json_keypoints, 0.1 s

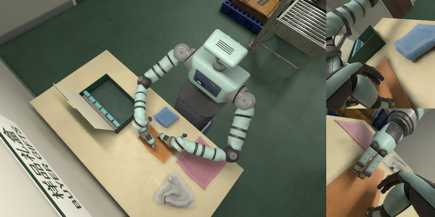R 549 -27 60, 0 1 -100, 17 99 1, 43, tips 13 11 104, 18 67 105, 3 67 105. L 478 22 62, 0 -2 -100, -17 98 -2, 43, tips 13 -12 105, 18 -67 105, 3 -68 105. Base. Camera 767 166 1257, -34 -23 -91, -69 72 7
{"right": {"points": [549.4, -28.9, 179.7, 544.1, -58.5, 59.3, 554.7, 4.0, 60.2], "thumb": [12.9, 11.2, 104.4], "index": [17.9, 67.2, 105.2], "middle": [3.2, 67.1, 105.3]}, "left": {"points": [478.4, 24.1, 181.5, 473.0, 52.8, 60.9, 483.9, -9.3, 62.2], "thumb": [12.6, -11.8, 104.8], "index": [17.9, -67.3, 105.3], "middle": [3.3, -67.6, 105.4]}, "base": [0.0, 0.0, 0.000]}

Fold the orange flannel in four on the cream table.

{"right": {"points": [554.2, -12.6, 176.0, 552.4, -44.2, 55.9, 555.9, 19.5, 56.1], "thumb": [13.2, 10.9, 104.4], "index": [17.9, 66.9, 105.2]}, "left": {"points": [481.0, 12.3, 176.9, 478.6, 43.0, 56.7, 482.4, -20.2, 57.2], "thumb": [12.7, -11.5, 104.8], "index": [18.0, -67.5, 105.4], "middle": [3.3, -67.7, 105.4]}, "base": [0.1, 0.0, 0.000]}
